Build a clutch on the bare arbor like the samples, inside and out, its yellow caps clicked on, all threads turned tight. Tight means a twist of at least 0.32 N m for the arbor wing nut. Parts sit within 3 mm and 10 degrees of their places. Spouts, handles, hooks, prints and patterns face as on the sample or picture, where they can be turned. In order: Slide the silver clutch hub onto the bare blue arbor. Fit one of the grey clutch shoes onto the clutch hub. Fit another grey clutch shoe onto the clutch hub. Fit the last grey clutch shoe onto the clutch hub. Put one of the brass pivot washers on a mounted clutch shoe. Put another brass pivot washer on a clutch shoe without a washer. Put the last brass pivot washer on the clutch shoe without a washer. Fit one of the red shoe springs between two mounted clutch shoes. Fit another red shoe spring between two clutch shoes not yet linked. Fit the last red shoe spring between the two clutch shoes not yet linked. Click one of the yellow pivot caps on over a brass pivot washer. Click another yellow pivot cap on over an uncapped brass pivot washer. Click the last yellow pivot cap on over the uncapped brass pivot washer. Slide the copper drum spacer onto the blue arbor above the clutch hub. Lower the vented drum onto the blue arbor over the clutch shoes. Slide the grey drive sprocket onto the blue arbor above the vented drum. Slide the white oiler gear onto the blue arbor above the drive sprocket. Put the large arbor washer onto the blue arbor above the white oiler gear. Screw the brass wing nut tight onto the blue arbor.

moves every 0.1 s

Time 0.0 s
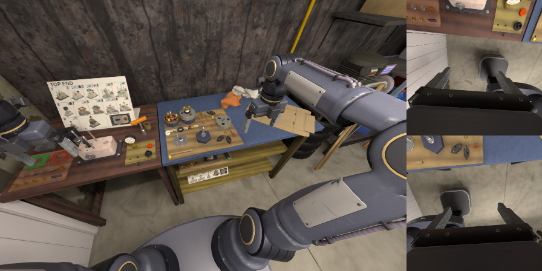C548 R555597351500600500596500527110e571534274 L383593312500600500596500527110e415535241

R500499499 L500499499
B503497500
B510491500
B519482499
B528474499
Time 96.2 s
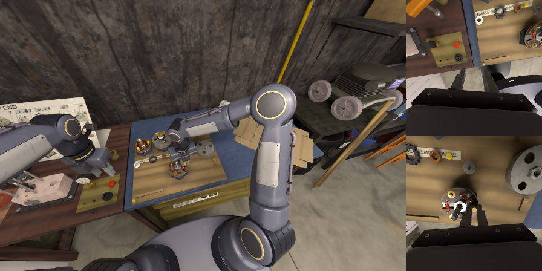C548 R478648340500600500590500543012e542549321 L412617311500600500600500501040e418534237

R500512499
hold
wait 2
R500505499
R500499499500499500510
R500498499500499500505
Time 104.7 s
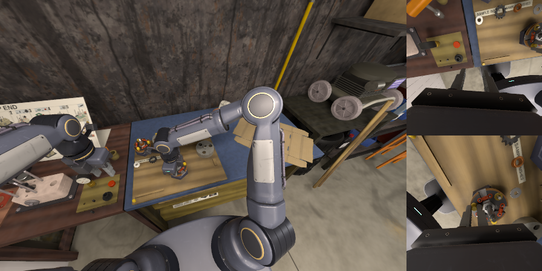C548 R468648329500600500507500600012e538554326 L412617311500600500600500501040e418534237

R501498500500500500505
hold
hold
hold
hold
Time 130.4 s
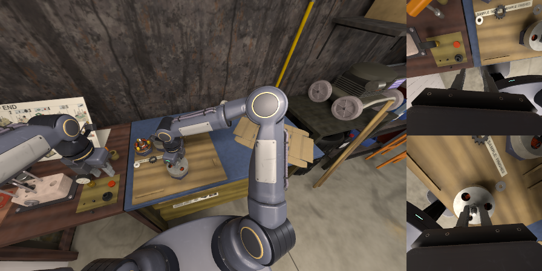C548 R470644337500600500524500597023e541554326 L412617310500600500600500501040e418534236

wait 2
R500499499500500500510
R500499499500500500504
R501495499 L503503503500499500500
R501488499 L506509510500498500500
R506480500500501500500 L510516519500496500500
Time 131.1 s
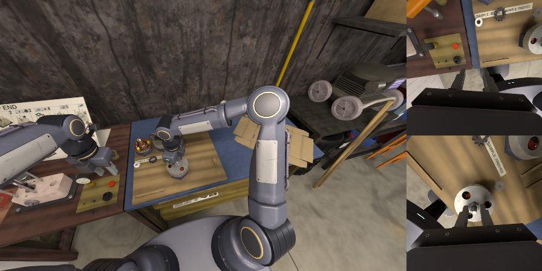C548 R470641337500600500524500597027e541553325 L413620314500600500600500504040e418534239

R514473501500504500500 L514523528500494500500
R527470503500509500500 L518528533500493501514
R540472504500514500500 L519531535500493501500
R549476504500518500513 L519531536501493500500
R551480504500519500500 L518531536501492500500
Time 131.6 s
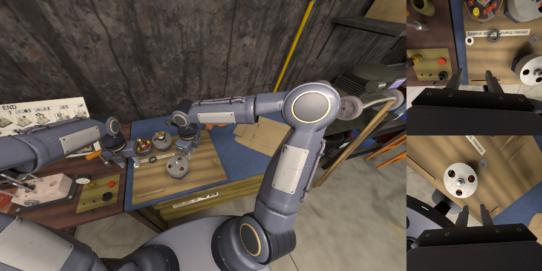C548 R489627339500600500547500588027e556544313 L422636332500600499599500517054e420537262

R553482505500519500500 L518532536501492500500
R552485505499518500500 L517531535501493500500
R553486505499519499500 L517529533501493500500
R552487506500519499500 L515526529501494500500
R551489505500518500500 L511522523501495500500
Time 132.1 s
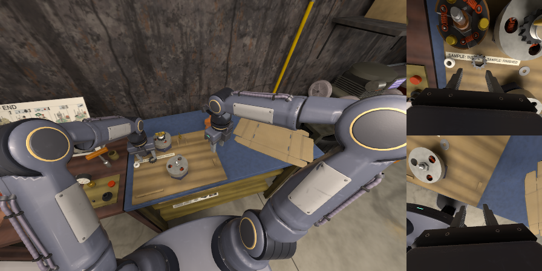C548 R517619343500600500575501566040e569537291 L431653350500600499595501530054e426546286

R545491504500516500500 L507515515501496500500
R537493503500514499500 L504508508
R525496502500509499500 L501502503
R514498501500505499500 L500500500
hold
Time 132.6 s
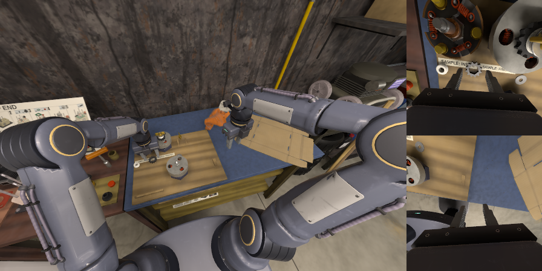C548 R532617345500600500586500551040e571535281 L432656354500600500595500532054e427550291

hold
hold
hold
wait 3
L499504499
L498509499
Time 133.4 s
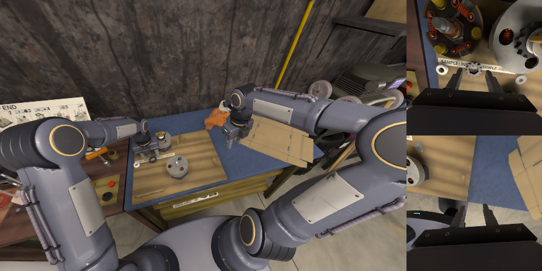C548 R532617345500600500586500552040e571535281 L432657354500600500595500532054e427550292

L498511499
L500509499
R500499498 L500506499
L500503499
hold
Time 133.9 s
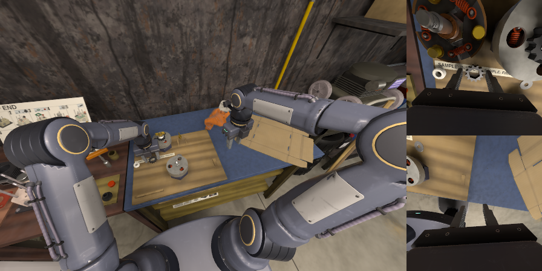C548 R532617345500600500586500552040e571535280 L432661354500600500595500532054e427552294

hold
L500499499500500500485
hold
hold
hold
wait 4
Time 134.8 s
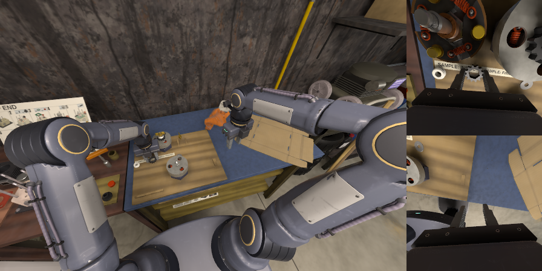C548 R532617345500600500586500552040e571535280 L432661354500600500595500532041e427552294

L500494499
L501487499
L507481496500502500500
L514477493500504500500
L524472488500506500500
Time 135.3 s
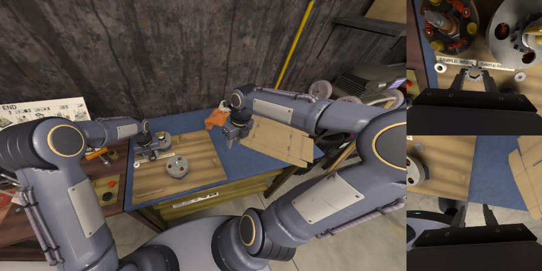C548 R532617345500600500586500552040e571535280 L435654352500600500596500529041e428549290

L532469485500507500500
L536469482500508500500
L537470482500509500500
L538472482500509500500
L539474482500509500500
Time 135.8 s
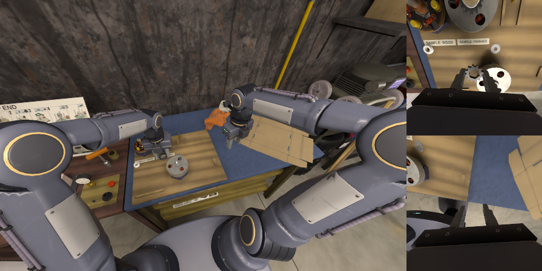C548 R532617345500600500586500552040e571535281 L455638344500600500599500514041e434540279

L535480482499509500500
L532486484499508499500
L522497489500505499500
L513504493500503500500
L505504496
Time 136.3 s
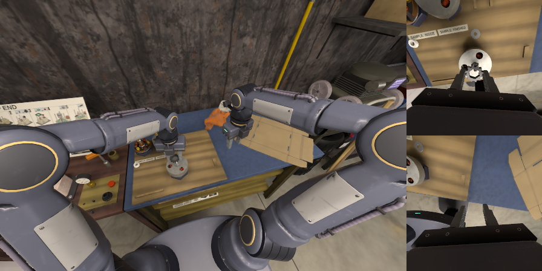C548 R532617345500600500586500552040e571535281 L469633337500600500600500502041e437538275

L501501498
hold
hold
hold
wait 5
L500506500
